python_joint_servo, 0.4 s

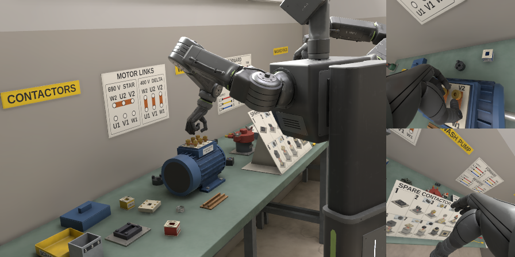R joints 170 73 -134 134 -83 81 -124, 384 -265 432, 0 0 -100, 100 0 0, 81, tips 13 -10 103, 18 89 104, 3 90 105, -11 90 102, -24 88 86. L joints 116 22 -133 96 93 -76 136, 539 163 204, -5 -17 -98, -33 -93 18, 13, tips 14 -21 91, 14 -57 92, 6 -36 62, -9 -34 55, -18 -33 50. Torso joints 769. Base. Camera -792 933 599, 85 -48 -23, -50 -86 -7
right.servo_j([2.968, 1.277, -2.337, 2.339, -1.453, 1.408, -2.170])
right.gripper.move(0.081)
right.move_thumb(0.013, -0.010, 0.103)
right.move_index(0.018, 0.089, 0.104)
right.move_middle(0.003, 0.090, 0.105)
right.move_ring(-0.011, 0.090, 0.102)
right.move_little(-0.024, 0.088, 0.086)
left.servo_j([2.030, 0.381, -2.329, 1.667, 1.628, -1.319, 2.377])
left.gripper.move(0.013)
left.move_thumb(0.014, -0.021, 0.091)
left.move_index(0.014, -0.057, 0.092)
left.move_middle(0.006, -0.036, 0.062)
left.move_ring(-0.009, -0.034, 0.055)
left.move_little(-0.018, -0.033, 0.050)
torso.move(0.769)
base.move(0.000, 0.000, 0.000)

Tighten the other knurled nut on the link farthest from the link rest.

left.servo_j([2.023, 0.346, -2.375, 1.650, 1.651, -1.282, 2.414])
left.move_thumb(0.015, -0.021, 0.091)
left.move_index(0.014, -0.058, 0.092)
left.move_little(-0.018, -0.033, 0.049)
